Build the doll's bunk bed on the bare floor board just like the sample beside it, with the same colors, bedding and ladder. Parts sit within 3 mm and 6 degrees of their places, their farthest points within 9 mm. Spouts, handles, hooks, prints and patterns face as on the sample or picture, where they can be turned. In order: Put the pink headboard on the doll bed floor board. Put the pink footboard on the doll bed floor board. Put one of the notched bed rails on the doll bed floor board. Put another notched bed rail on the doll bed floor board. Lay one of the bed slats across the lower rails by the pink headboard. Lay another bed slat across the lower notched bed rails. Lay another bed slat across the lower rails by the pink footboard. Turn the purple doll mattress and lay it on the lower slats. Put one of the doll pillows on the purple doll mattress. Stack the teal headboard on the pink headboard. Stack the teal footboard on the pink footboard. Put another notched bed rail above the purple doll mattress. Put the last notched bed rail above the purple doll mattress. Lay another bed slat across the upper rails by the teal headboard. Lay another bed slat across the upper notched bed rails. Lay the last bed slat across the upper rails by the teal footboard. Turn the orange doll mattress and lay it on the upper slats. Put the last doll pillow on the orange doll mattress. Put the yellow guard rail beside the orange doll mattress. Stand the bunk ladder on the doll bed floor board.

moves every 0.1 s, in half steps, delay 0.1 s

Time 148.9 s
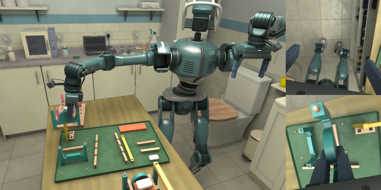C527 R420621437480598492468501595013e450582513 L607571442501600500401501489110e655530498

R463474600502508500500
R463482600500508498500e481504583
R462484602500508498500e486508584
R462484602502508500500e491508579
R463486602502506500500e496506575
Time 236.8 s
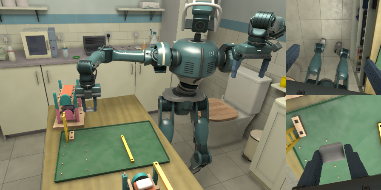C527 R435625458501600499597500523038e446574534 L607571442501600500401501489110e655531498

R423458562502502501500e504468540
R426456566e505472538
R428456567500502500500e504478534
R429462569
R429470571
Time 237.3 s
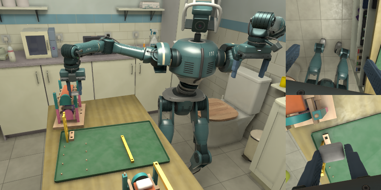C527 R414613476500600499598500521038e447567544 L607571442501600500401501489110e655531498

R432486566
R439512561
R453534545
R475542525
R494538508
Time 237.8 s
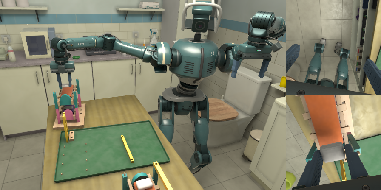C527 R398615492500600500598500521038e448566548 L607571443501600500401501489110e655531498

R500528500
R500516500
R500506500
hold
hold
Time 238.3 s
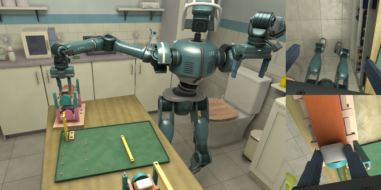C527 R398620492500600500598500521038e448566548 L607571442501600500401501489110e655531498

hold
R500510498500502500500
R502518500
R502520500
R500516500
R500510500
